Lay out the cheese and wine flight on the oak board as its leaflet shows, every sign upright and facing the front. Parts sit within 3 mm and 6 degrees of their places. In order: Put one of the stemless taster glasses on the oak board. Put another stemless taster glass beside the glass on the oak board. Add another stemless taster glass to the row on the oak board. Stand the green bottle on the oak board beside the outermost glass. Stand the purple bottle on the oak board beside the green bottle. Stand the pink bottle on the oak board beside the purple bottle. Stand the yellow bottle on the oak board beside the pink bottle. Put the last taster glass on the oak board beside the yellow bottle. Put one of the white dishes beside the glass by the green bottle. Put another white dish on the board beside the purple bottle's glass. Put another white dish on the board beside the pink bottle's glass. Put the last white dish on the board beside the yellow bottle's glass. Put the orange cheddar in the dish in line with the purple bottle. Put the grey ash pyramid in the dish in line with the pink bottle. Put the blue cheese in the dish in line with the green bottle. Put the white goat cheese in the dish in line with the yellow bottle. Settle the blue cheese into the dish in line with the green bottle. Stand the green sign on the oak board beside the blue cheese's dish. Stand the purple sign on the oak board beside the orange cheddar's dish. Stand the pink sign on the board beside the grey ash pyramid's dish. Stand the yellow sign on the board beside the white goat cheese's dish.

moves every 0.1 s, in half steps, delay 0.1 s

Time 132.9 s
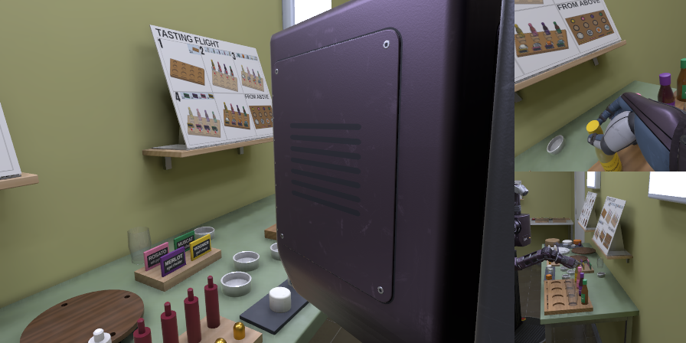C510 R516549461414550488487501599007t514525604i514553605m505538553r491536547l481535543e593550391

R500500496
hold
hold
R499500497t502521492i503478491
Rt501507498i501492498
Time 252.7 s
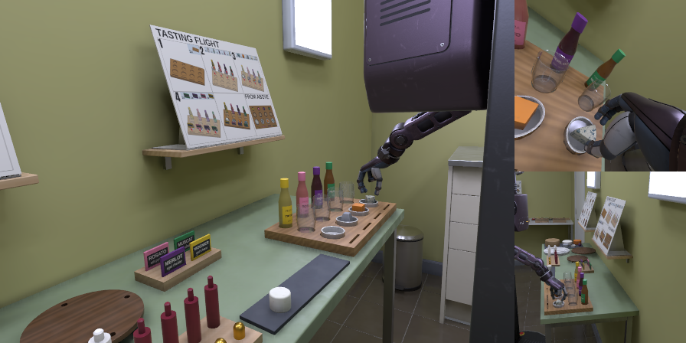C510 R583563502500600500438500579040t513513605i520566606m505565605r491534550l482534546e640486444

R451456419499474499500t500501500r500500503l500500501
R441474403499472499500r500500502l500500501e513486493
R438488398500470500500e507492496
R436498396499470501500r500500502
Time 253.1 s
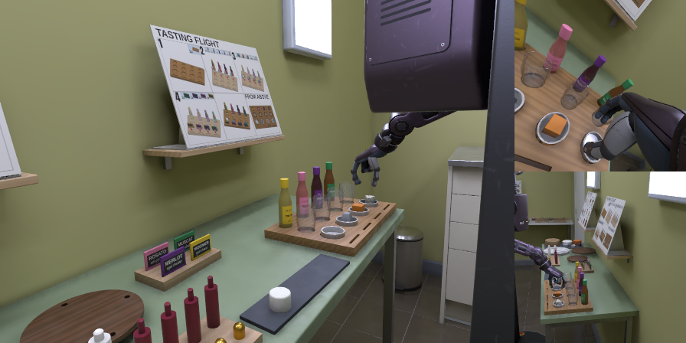C510 R575557488500600500427500568039t513513605i520565606m505565605r491534554l481533547e643483442

R438504395499468501500l501500501
R438506395497468500500l501500501
R436506396500470500500l501500501
R436506396500470500500l500500501
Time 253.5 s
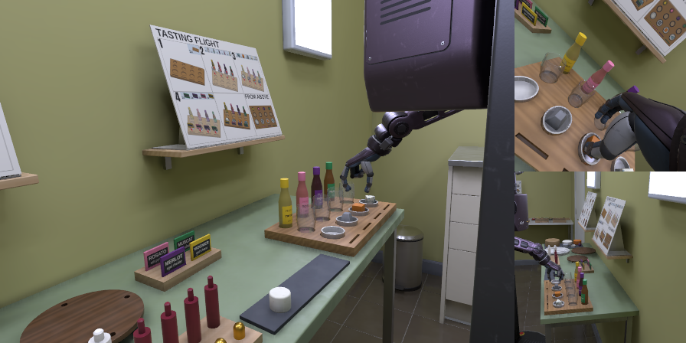C510 R563558467500600500414500551039t513513605i520565606m505565605r491534555l482533549e641487442

R438506398500470500500l500500501
R436506396499470499500l500500501
R438506398499470499500
R436506396499470501500e448540516
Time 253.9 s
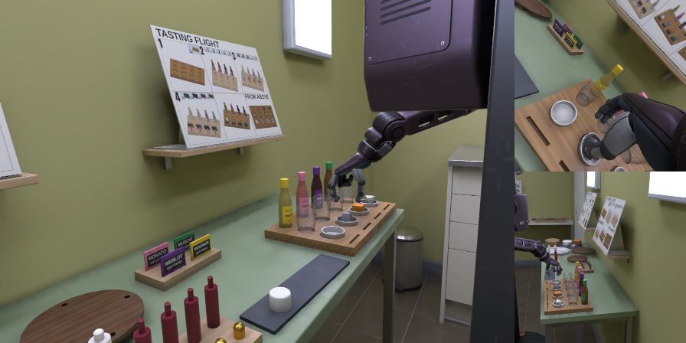C510 R550559448501600500406501533039t513513605i520565606m505565605r491534556l482533550e634494445

R438506398499470501500
R436506396500470500500
R439506396500468500500
R438506395500468500500
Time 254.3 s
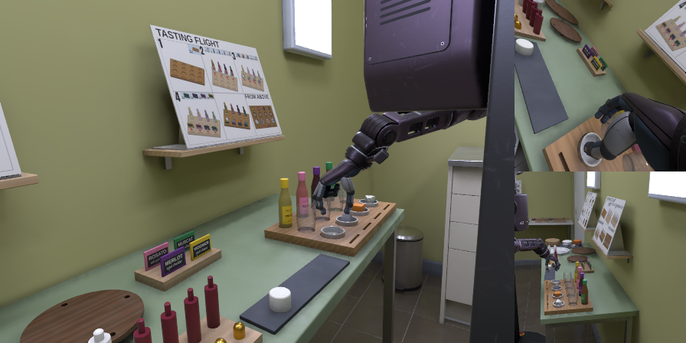C510 R538560428500600500401500513039t513513605i520565606m505565605r491534556l482533550e621504447

R438506398500470500500
R436506396500470500500
R438506398500470500500e401544490
R438506398500470500500e397538486
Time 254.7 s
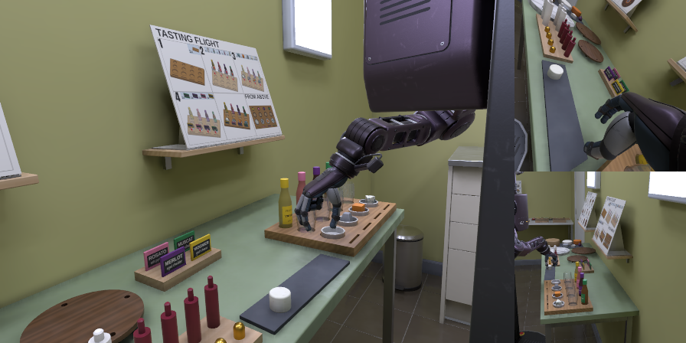C510 R526562407500600500400500492039t513513605i520565606m505565605r491534556l482533550e603514446

R438506398500470500500e394534477
R436508396500470500500e395534468
R439512396500470500500e398528462
R443520406500472500500
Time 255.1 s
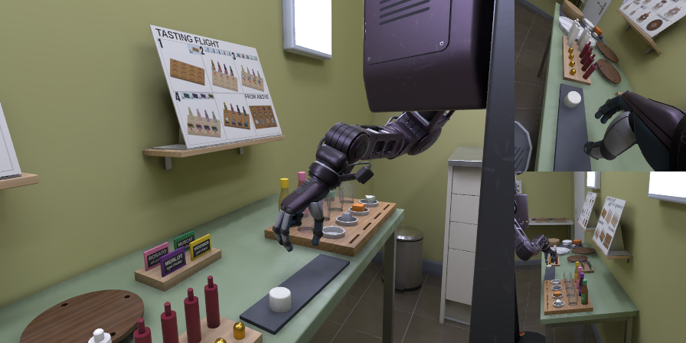C510 R514563388501600500404501472039t513513605i520565606m505565605r491534556l482533550e582521440

R451526419500474500500
R468532444499482501500
R483532469499490501500
R496522490
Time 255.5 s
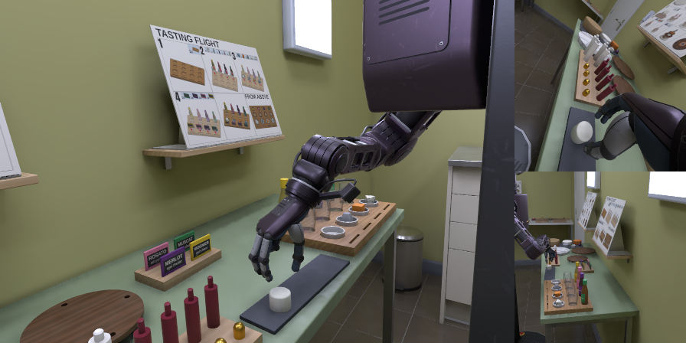C510 R506569374500600500410501457039t513513605i520565606m505565605r491534556l482533550e572524433

hold
R500502500
hold
hold
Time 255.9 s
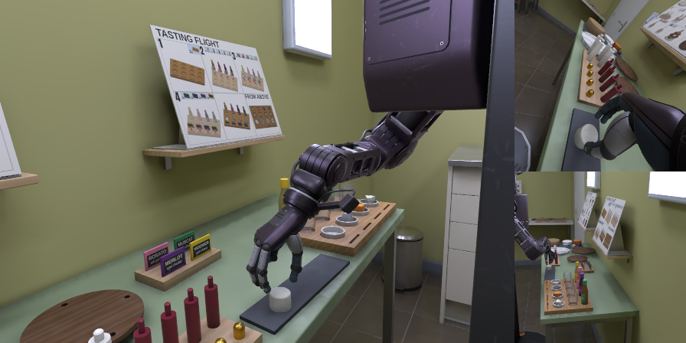C510 R506571373500600500410500457039t513513605i520565606m505565605r491534556l482533550e572524433

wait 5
R500502500
hold
hold
hold
Rt500494500i500506500m500506500
hold
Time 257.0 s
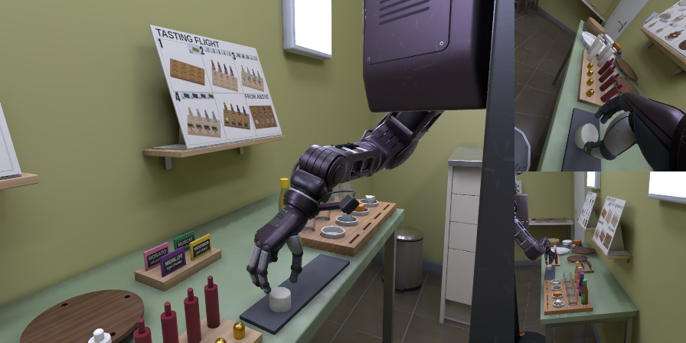C510 R506571373500600500410500457041t513513605i520566606m505566605r491534556l482533550e572524433

hold
hold
R499506499
R499520501
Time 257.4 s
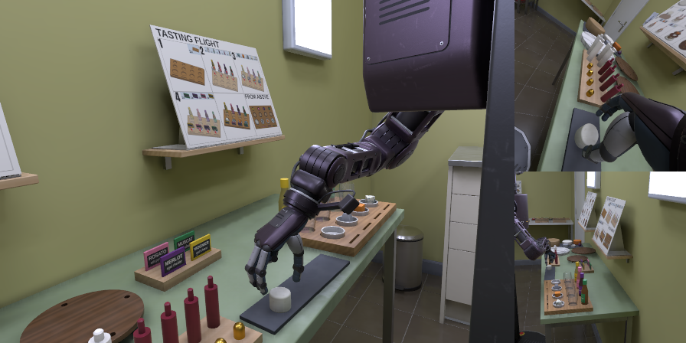C510 R506572373500600500410500457051t513508605i520571606m505571605r491534556l482533550e572524433

R500528500
R500528500
R500520500
hold
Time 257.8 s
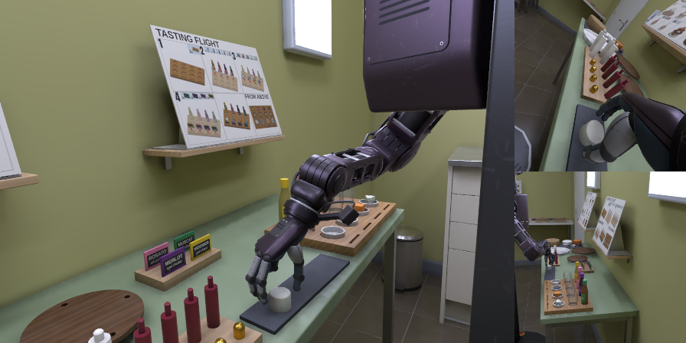C510 R506576373500600500410500457051t513508605i520571606m505571605r491534556l482533550e573526431

hold
hold
Rt500506500i500496500m500495500
hold
Rt500506500i500496500m500495500
